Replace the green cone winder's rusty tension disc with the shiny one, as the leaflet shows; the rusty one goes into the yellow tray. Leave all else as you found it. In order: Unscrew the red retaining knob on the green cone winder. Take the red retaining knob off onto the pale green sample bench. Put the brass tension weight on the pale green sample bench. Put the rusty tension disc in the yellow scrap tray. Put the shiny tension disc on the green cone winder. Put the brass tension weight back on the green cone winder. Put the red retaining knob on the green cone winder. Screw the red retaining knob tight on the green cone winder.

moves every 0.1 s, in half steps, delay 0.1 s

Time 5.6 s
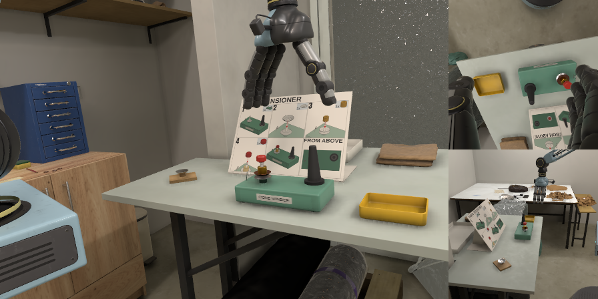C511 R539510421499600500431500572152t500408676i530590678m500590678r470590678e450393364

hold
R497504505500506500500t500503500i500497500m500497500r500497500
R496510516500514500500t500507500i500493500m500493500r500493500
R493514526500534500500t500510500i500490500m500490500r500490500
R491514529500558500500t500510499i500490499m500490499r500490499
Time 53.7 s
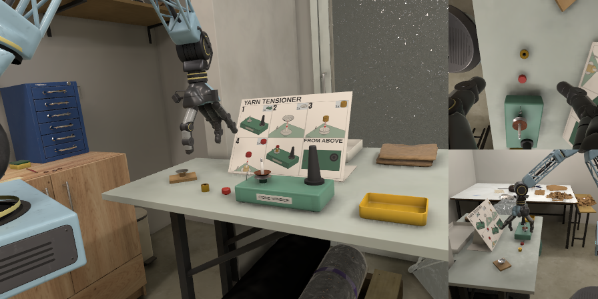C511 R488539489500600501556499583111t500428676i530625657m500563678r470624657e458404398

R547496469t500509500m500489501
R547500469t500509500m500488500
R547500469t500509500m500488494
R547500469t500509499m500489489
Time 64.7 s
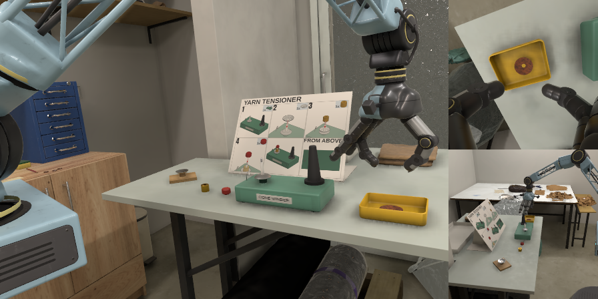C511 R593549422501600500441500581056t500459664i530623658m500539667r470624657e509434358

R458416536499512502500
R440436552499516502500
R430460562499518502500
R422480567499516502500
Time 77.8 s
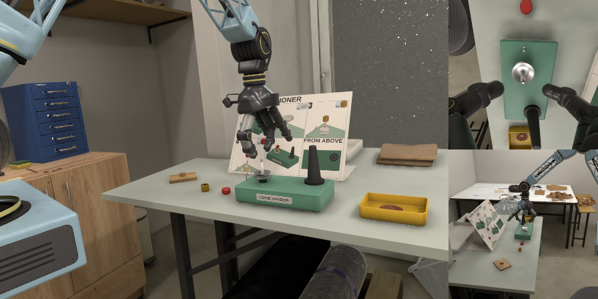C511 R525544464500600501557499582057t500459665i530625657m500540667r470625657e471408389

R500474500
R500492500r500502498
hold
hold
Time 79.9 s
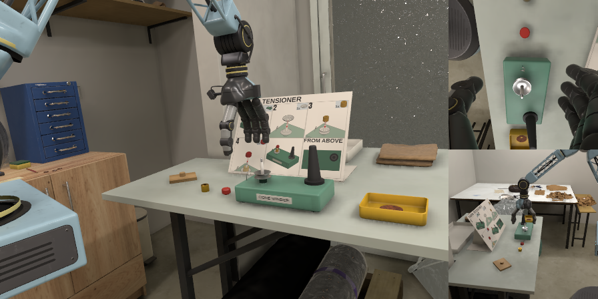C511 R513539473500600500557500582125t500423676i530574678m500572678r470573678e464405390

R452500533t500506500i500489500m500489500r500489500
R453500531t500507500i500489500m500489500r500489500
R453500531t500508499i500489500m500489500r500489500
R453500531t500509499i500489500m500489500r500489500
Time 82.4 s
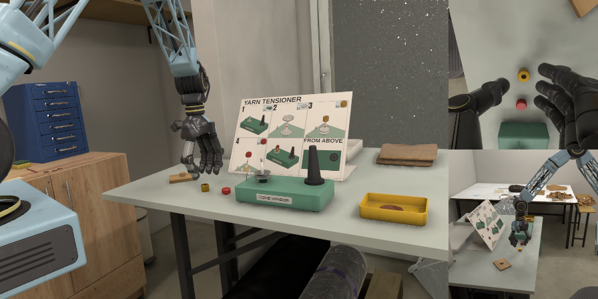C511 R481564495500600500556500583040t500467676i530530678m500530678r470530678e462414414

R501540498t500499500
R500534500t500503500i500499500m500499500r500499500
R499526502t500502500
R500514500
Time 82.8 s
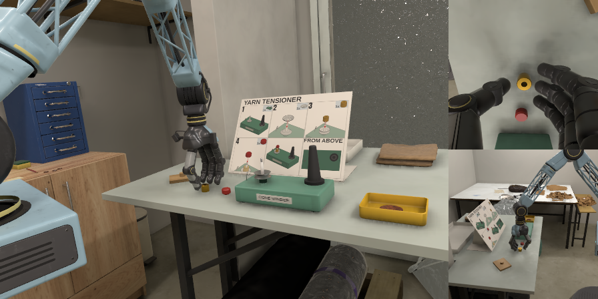C511 R481573495500600500556500583037t500468676i530530678m500529678r470529678e464419419

R501504498t500504499i500498500m500498500r500497500
Rt500501500i500501500m500500501r500500501
Ri500499500m500500501r500500501
Rt500501500m500499500r500499500
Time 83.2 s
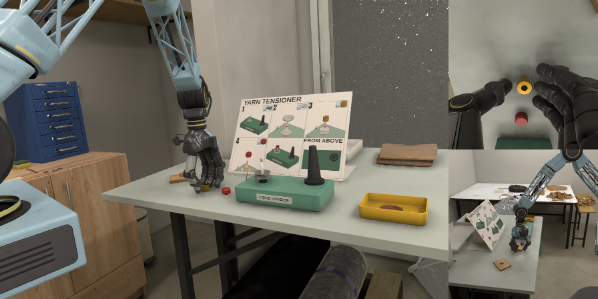C511 R481574495500600500556500583034t500471675i530529678m500528678r470528678e464419419

Rt500504500i500495500m500495499r500494499
Ri500492500m500494499
Rt500504500i500496500m500495500r500495500
Rt500504500i500496500m500495500r500495500
Rt500504500i500496500m500495500r500496500
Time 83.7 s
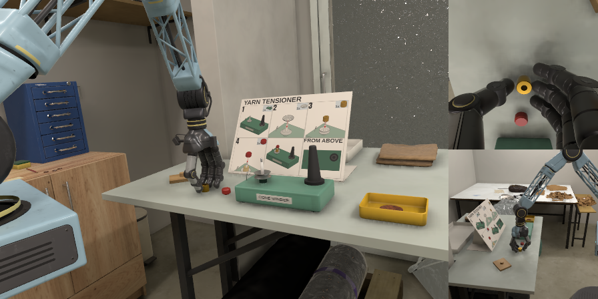C511 R481574495500600500556500583026t500474676i530523678m500523678r470523678e464419419

Rt500504500
Rt500501500i500501500m500499500r500500499
Rt500504499i500500499m500498499r500499500
Rt500506497i500499499m500496498r500498499
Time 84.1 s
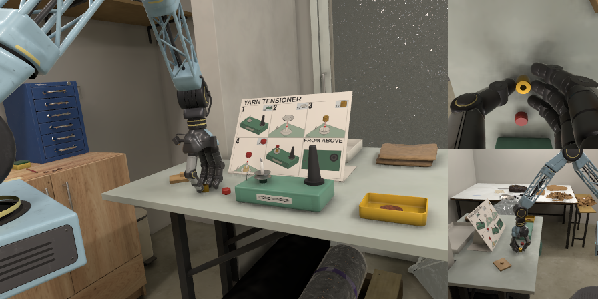C511 R481574495500600500556500583022t500476676i530520678m500522679r470519677e464419419

hold
Rt500507498i500497500m500494498r500497499
Rt500505499m500493498
hold
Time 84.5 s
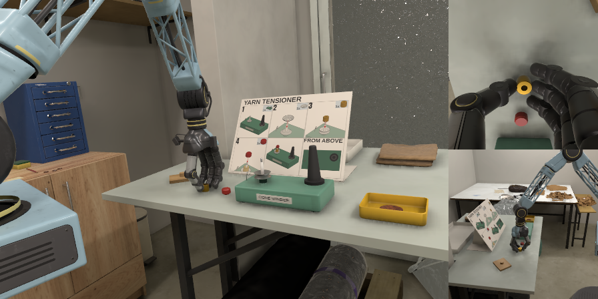C511 R481574495500600500556500583020t500479675i530518677m500522678r470517677e464419419

hold
R500488500m500492498r500499500
R500476500
R500464500
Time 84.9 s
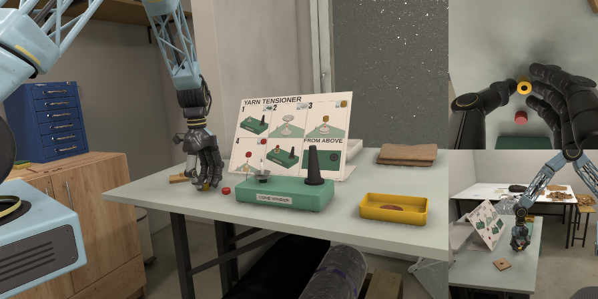C511 R481572495500600500556500583020t500479675i530517677m500522678r470516677e463418418

R500454500
R500434500e490472465
R501416498
R511408492
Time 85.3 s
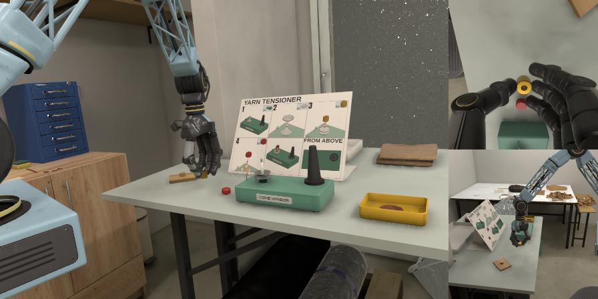C511 R481558494500600500556499583020t500478675i530517677m500522678r470515677e460412410

R519408485
R537416474
R554428463
R571450454
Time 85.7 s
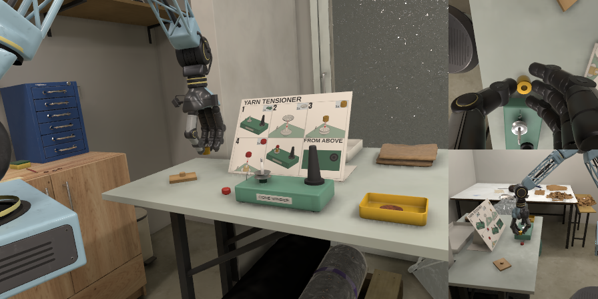C511 R489540489500600501556499583020t500478675i530517677m500522678r470515677e457404399

R578470449
R583488445
R583496443
R583498443
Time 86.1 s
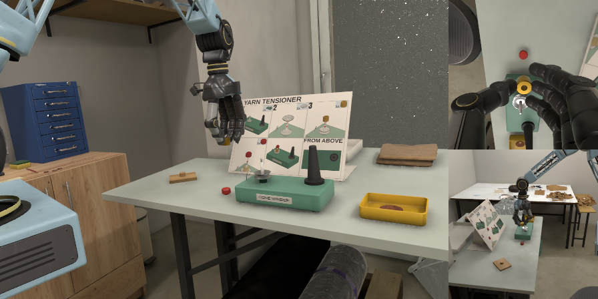C511 R504536479500600500556500583020t500478675i530517677m500522678r470515677e459403393

R583498445
R576500448
R566504454e528508479
R548506467
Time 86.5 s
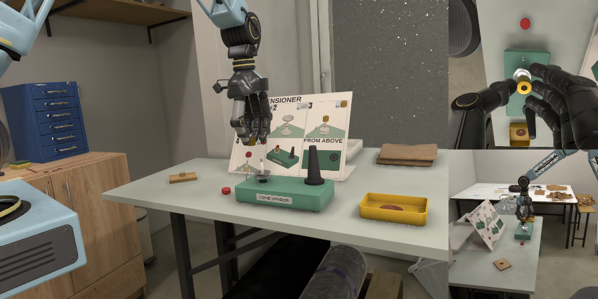C511 R523536466500600501556500583020t500478675i530517677m500522678r470515677e466404387

R532508479
R514506492
R504502497
hold
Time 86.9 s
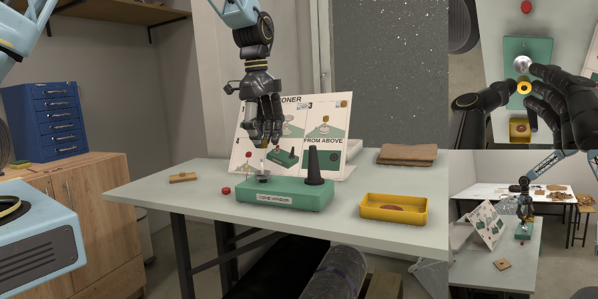C511 R527537463500600500556500583020t500478675i530517677m500522678r470515677e468405386

hold
R492516502501500498500
R486532504
R489534503503500499500
R495528502504500497500
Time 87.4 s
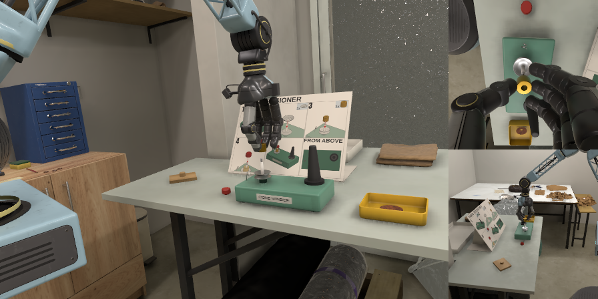C511 R526541464500600501556499583020t500478675i530517677m500522678r470515677e469406387

R500522500
R500518500503500499500
R500518500
R501518498
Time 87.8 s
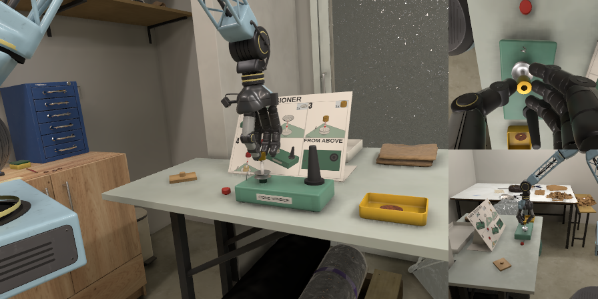C511 R525547464501600503556497583020t500478675i530517677m500522678r470515677e470407388

R500524500
R500530500
R500530500
R500526500
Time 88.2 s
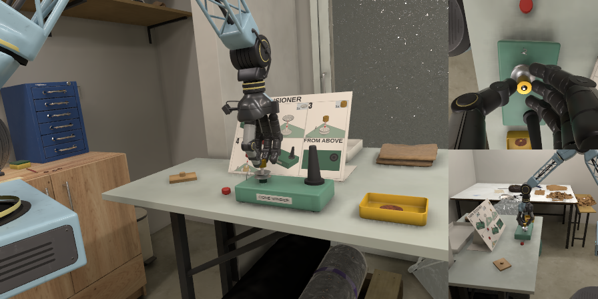C511 R525553464501600503556497583020t500478675i530517677m500522678r470515677e473409390

R500514500
hold
hold
R500500500500498500500t500504499m500493498
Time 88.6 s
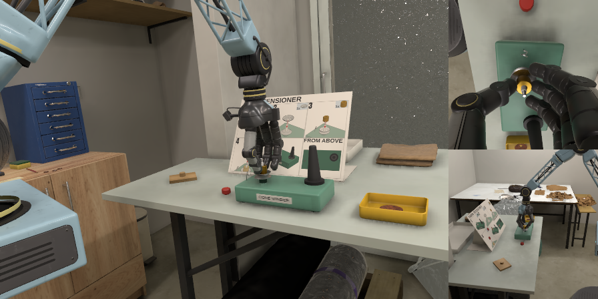C511 R525555464501600503556497583020t500478675i530517677m500522678r470515677e474410391

Rt500501500m500498500
R500498500500498500500t500499500m500501500
R498498499500496500500i500501500r500501500
Rt500499500i500502500m500501500r500502500
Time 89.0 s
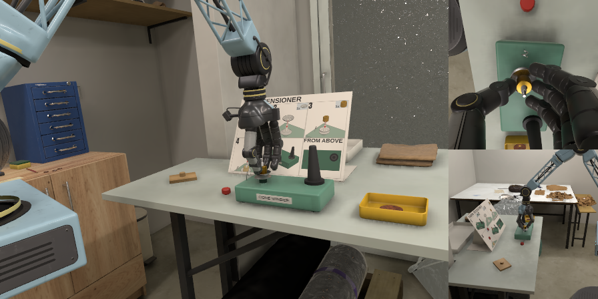C511 R525555464501600503555497584023t500477676i530517677m500523679r470515677e474410391

R500500500500498500500t500499500
R500498500500496500500t500497500i500504500m500503500r500504500
R501496498t500492500i500508501m500506500r500509501
R501486498500504500500t500490500i500512501m500508499r500513501
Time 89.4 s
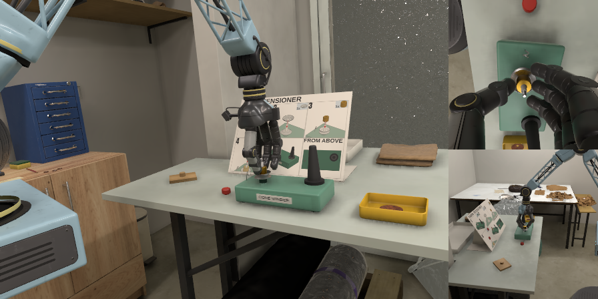C511 R525555464501600503552497585026t500475676i530520677m500525679r470518677e474410390

R500474500500508500500r500511501
R499456502500506500500m500503499
R496446503m500501500
R486450508500498500500i500501500
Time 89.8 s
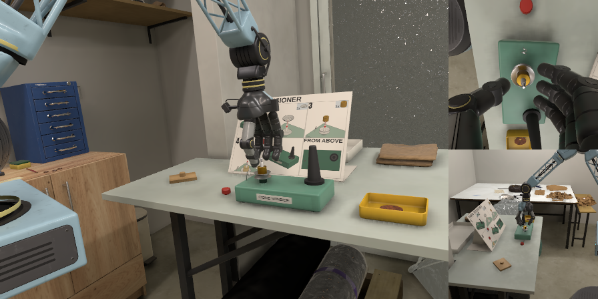C511 R525548464501600503556496583042t500467676i530531678m500532678r470530678e471408389

R474464518500490500500r500501500
R455484532497468501500
R440498543496446500500
R429510550496430498500e507508513
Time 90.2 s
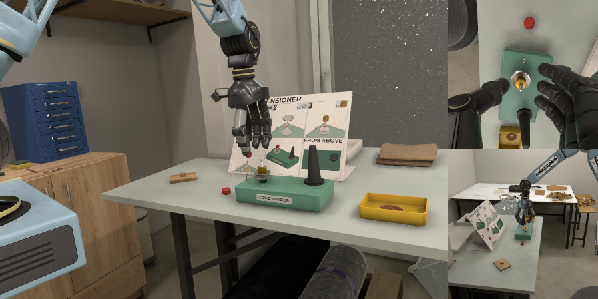C511 R516542471501600502535498593042t500466676i530531678m500532678r470531678e467405389

R424518552498422499500
R433534548497420501500
R443552542497424501500
R462570527497434501500
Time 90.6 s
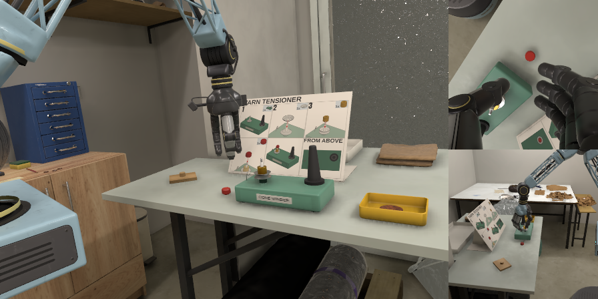C511 R503547480501600501484499599042t500466676i530531678m500532678r470531678e469408392

R479574514500446500500
R493566505500468500500
R497548501
R498526499
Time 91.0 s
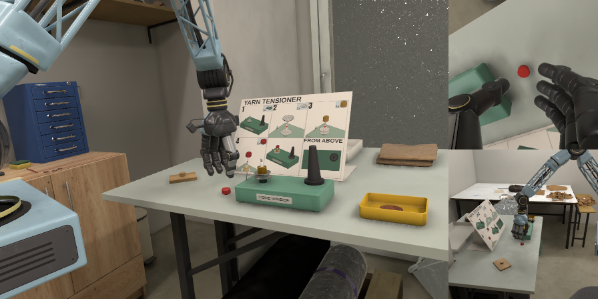C511 R499562483500600499452501588042t500466676i530531678m500532678r470531678e477415398

hold
hold
R500498500500500500500
R500502500t500501500i500498500m500498500r500499500
R502514501i500499500m500499500r500500501
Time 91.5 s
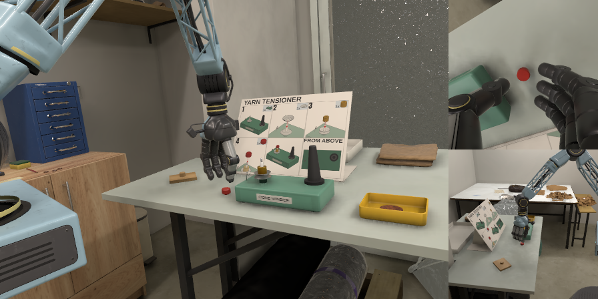C511 R498564483500600500453500588042t500466676i530531678m500532678r470531678e478417400

R503528499t500504500i500498500m500498500r500498500
R501538498t500501500r500499500
R500538500m500499500
R500534500t500503500i500498500m500498500r500497500
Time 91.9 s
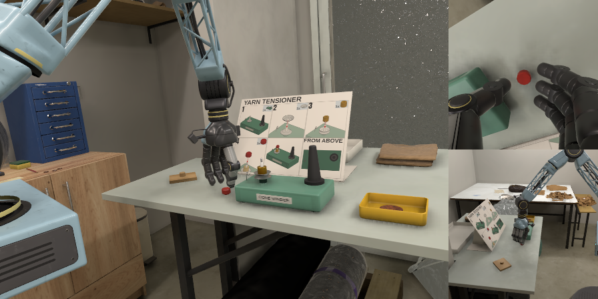C511 R499569483500600500453500588038t500468676i530529678m500530678r470530678e480419402

R500526500t500501500i500499500m500499500r500499500
R500512500t500502500i500499500r500499500
R498502499t500500501m500499500r500499500
hold
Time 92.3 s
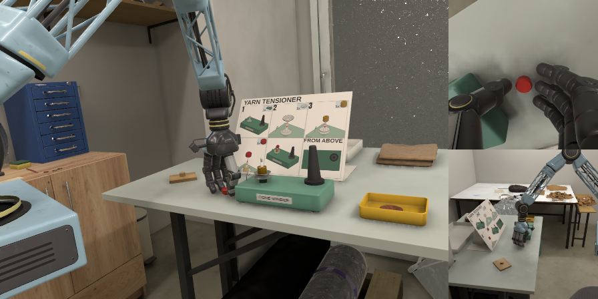C511 R499575483500600500453500588036t500470676i530528678m500529678r470529678e482422405

hold
Rt500502500i500498500m500499500r500498500
Rt500506499i500495500m500495500r500495500
Rt500506499
Rt500506500i500495500m500495500r500495500
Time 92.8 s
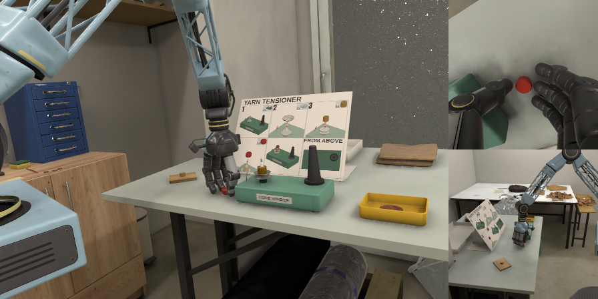C511 R498575483500600500453500588030t500472676i530525678m500526678r470525678e482422405

Rt500505500i500495500m500495500r500495500
Rt500501500i500499500m500499500r500499500
Rt500502498m500498499
Rt500505498i500499499m500497499r500499499
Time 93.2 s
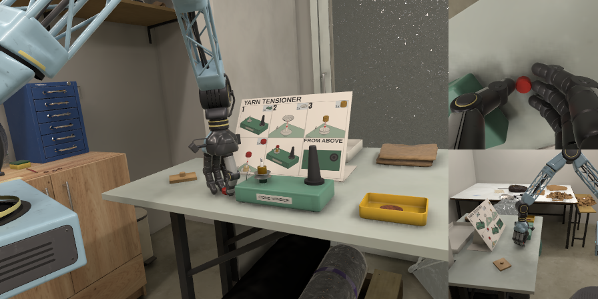C511 R498575483500600500453500588025t500475676i530521678m500524678r470521678e482422405

Rt500507498i500498499m500496499r500498499
Rt500506498
Rt500506498i500498499m500494498r500498499
Ri500498500m500493498r500498500
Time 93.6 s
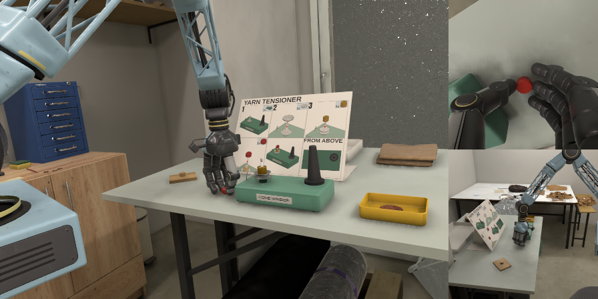C511 R498575483500600500453500588023t500478675i530520677m500525679r470520677e482422405

hold
hold
R500490500t500505499i500499500m500492498r500499500
R500476500
R500462500
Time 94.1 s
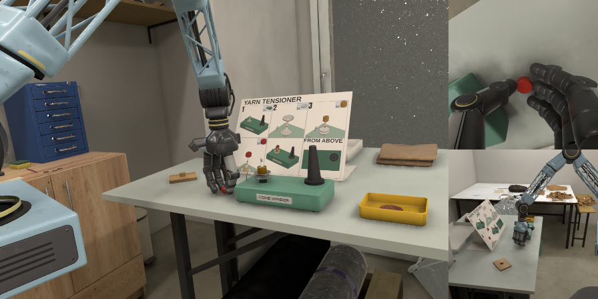C511 R498574483500600500453500588023t500478675i530518677m500525679r470518677e481422404

R500450500500498500500
R500434500500484500500e493476462
R503416499500468500500
R510404494499450502500
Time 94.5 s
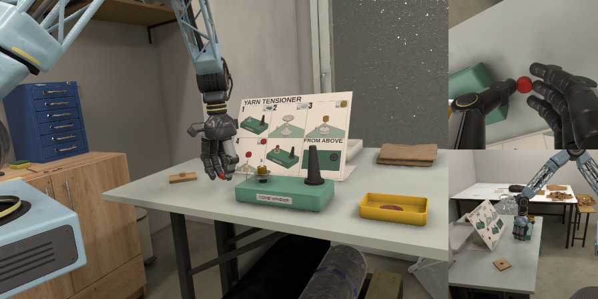C511 R498561483501600500445500584023t500478675i530518677m500525679r470518677e479417399

R515402490499436502500
R531412481499432502500
R548426471500432500500
R565452460497432501500i500499500m500491498r500499500
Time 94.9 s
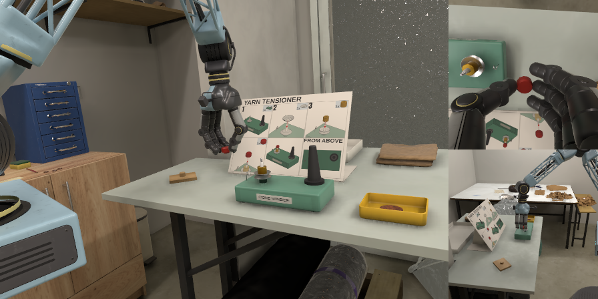C511 R505539479500600501410500544023t500478675i530518677m500525679r470518677e479411382

R577476451497434501500
R580494453499442502500
R571502457500454500500
R551506469500474500500
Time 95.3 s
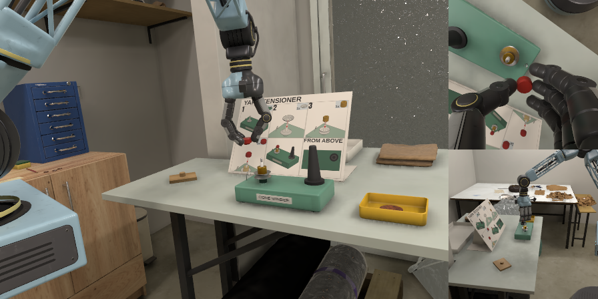C511 R519536470500600500400500506023t500478675i530517677m500524679r470517677e485413374

R534510480
R517508489
hold
hold
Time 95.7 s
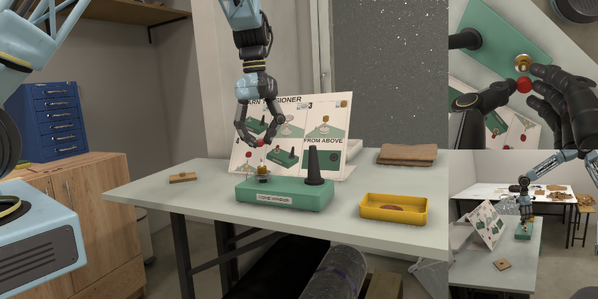C511 R526537466499600500400499498023t500478675i530517677m500524679r470517677e489415370

hold
R501516494
R500532488m500490497e514510496
R500534491
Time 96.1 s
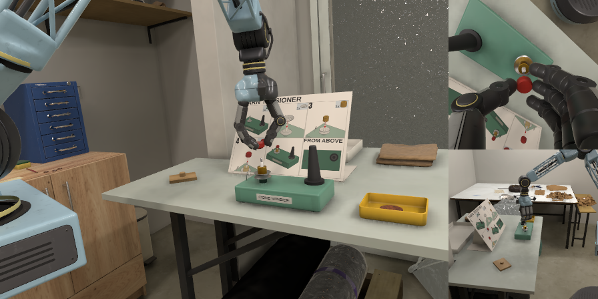C511 R526540465500600500400500499023t500478675i530517677m500524679r470517677e489416370

R501528494
R499520497
R500514500
R500512500
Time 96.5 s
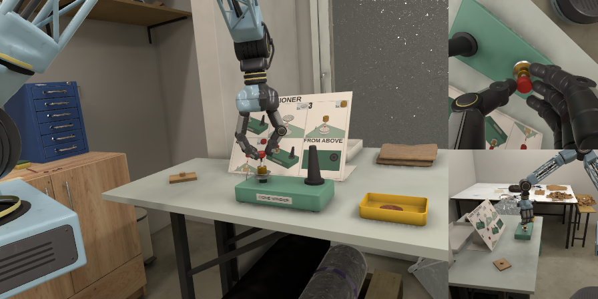C511 R526545464500600500400500499023t500478675i530517677m500524679r470517677e492418370

R500512500
hold
hold
hold
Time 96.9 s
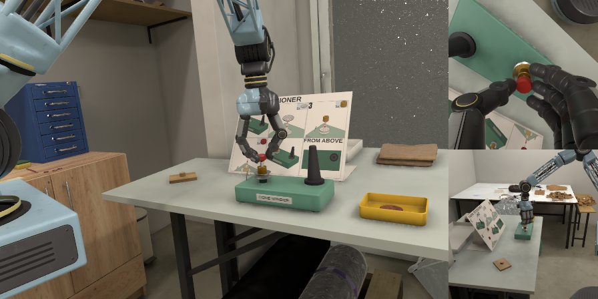C511 R526547464499600500400499499023t500477676i530517677m500523679r470517677e493419371

R500500500499506497500t500508498i500499500r500499500
R498500499499512497500
R498500499500524500500m500490497
R500500500502540501500
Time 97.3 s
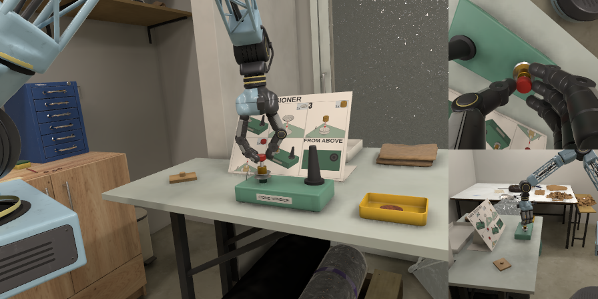C511 R526547464500600500400500505022t500477676i530516677m500523678r470516677e492418371

R500500500500564500500m500491497
R498500499500584500500t500506498m500492497
R498500499500592500500
R498500499500594500500
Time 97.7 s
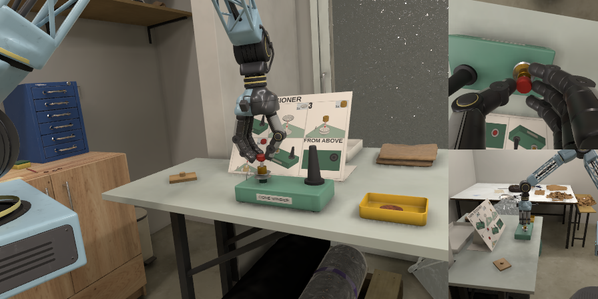C511 R526547464500600500422500562023t500478676i530516677m500524678r470516677e485413377

R498500499500594500500t500505498e471486523
R498498499501594498500m500491498
R498500499500594500500t500506498
R498500499500594500500
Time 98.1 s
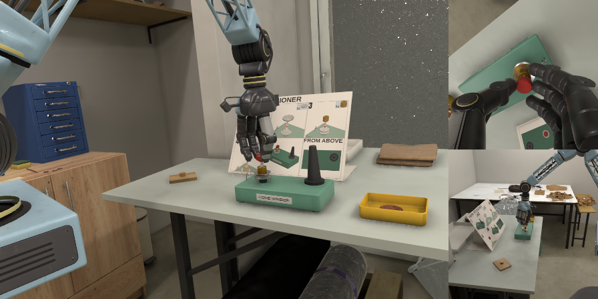C511 R525547464500600500473500596023t500478676i530516677m500524678r470516677e480411381

R500500500500594500500
R498500499500594500500
R498500499500594500500
R497500501500594500500
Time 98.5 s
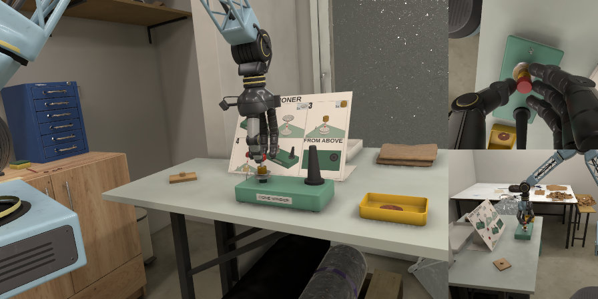C511 R525547464500600500543500590023t500478676i530516677m500524678r470516677e473409387

R499500502500594500500
R500500500500592500500
R500500500501592498500e481496519
R500500500501594498500t500505499
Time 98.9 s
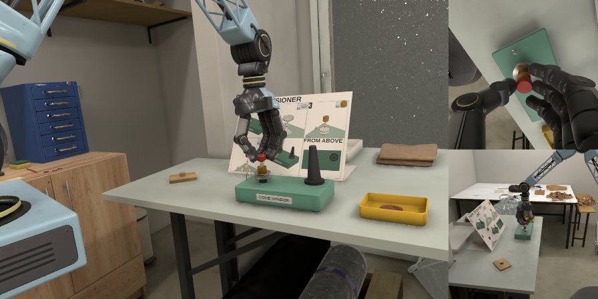C511 R525547464500600500595500532022t500478676i530516677m500524679r470516677e467407394

R500500500500594500500
R499500502500594500500
R499500502500594500500i500501500m500491497r500501500
R500500500502594501500t500504498m500492497
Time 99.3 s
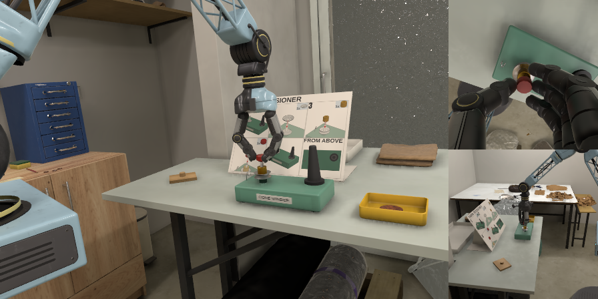C511 R525547465500600500592500461023t500478676i530516677m500524679r470516677e461407399

R500500500502594501500t500504499m500492498
R500500500500594500500
R500500500500594500500t500506498m500491498
R500500500500594500500
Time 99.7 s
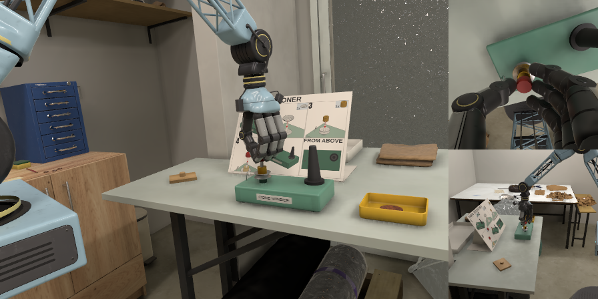C511 R525547465500600500551500414023t500477676i530517677m500524679r470517677e458407403

R500500500500594500500i500499500r500499500
R500502500500594500500e481504522
R500500500500594500500
R500500500500588500500
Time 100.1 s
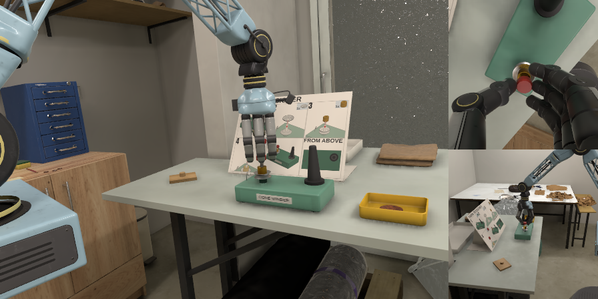C511 R526548465500600500482500402022t500477676i530516677m500523679r470516677e453407409

R500500500500576500500t500505498m500492497
R500500500500554500500i500501500r500501500
R500502500500526500500
hold
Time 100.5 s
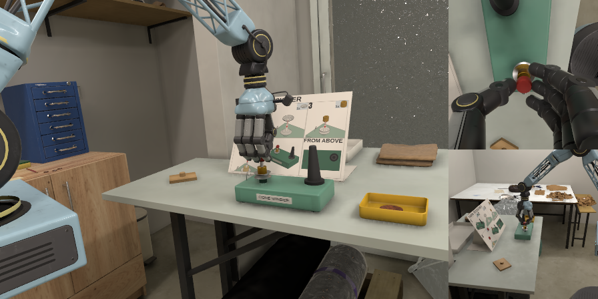C511 R526548465500600500437500422023t500477676i530516677m500523678r470516677e449408413

Rt500506498i500499500m500491498r500499500
Rt500507498
Rt500504499i500499500m500495499r500499500
R500500500500498500500t500501500i500501500m500499500r500501500
R500500500500496500500t500499500m500501500
R498500499500492500500t500499500i500502500r500502500
